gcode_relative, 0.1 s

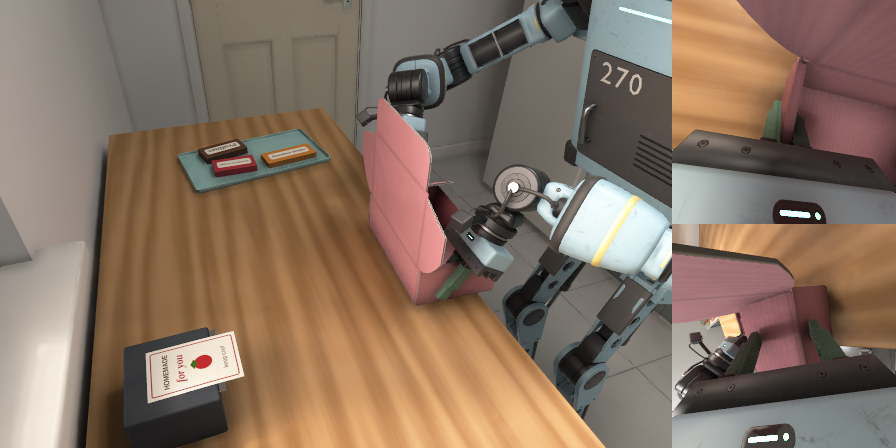R 509 -109 955, 35 66 -66, -5 -69 -72, 67. L 534 111 885, 50 -3 -86, -6 -100 0, 9. Base. Camera 898 571 1434, -28 -75 -60, -94 34 1

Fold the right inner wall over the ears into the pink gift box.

T1 G91 G1 X3.9 Y3.0 Z-5.6 A-7.3 B-1.5 C-1.1 S66.9
T2 G91 G1 X0.0 Y0.0 Z0.0 A0.0 B0.0 C0.0 S0.0
